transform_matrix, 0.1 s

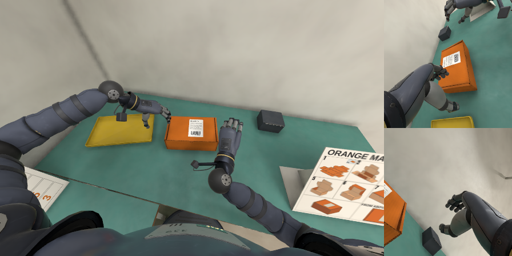R 461 -131 202, 74 -45 -50, 60 13 79, 48, tips 15 16 124, 21 78 126, 4 78 126, -12 79 121, -28 81 109. L 494 193 180, 4 -3 -100, -40 92 -4, 80, tips 15 0 124, 21 -95 125, 5 -95 126, -13 -95 122, -28 -96 107. Base. Head 5 52. Camera 126 6 630, 62 5 -78, 8 -100 0
right matrix: 0.288 0.605 0.742 0.461 0.883 0.132 -0.450 -0.131 -0.370 0.785 -0.497 0.202; gripper: 0.048; thumb: 0.015 0.016 0.124; index: 0.021 0.078 0.126; middle: 0.004 0.078 0.126; ring: -0.012 0.079 0.121; little: -0.028 0.081 0.109
left matrix: -0.918 -0.396 0.036 0.494 -0.397 0.917 -0.026 0.193 -0.022 -0.039 -0.999 0.180; gripper: 0.080; thumb: 0.015 0.000 0.124; index: 0.021 -0.095 0.125; middle: 0.005 -0.095 0.126; ring: -0.013 -0.095 0.122; little: -0.028 -0.096 0.107
base: 0.000 0.000 0.000
head: 0.080 0.902

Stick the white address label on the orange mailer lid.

right matrix: 0.291 0.603 0.743 0.461 0.882 0.132 -0.452 -0.130 -0.371 0.786 -0.494 0.202; thumb: 0.015 0.015 0.124; index: 0.021 0.079 0.126
left matrix: -0.888 -0.460 0.023 0.491 -0.460 0.886 -0.052 0.240 0.003 -0.057 -0.998 0.190; index: 0.021 -0.094 0.125; ring: -0.012 -0.095 0.122
